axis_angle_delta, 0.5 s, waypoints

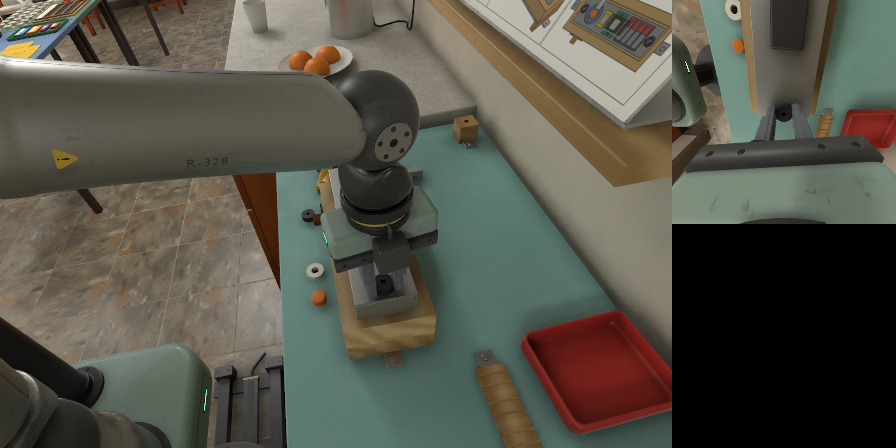R 465 100 132, 0 0 -100, 99 13 0, 22. Camera 422 -174 524, 0 70 -71, 98 -13 -13

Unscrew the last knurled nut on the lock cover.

position: 0.0 -0.1 0.0; rotation: 0.00 0.00 1.00 67.4; gripper: 1.4
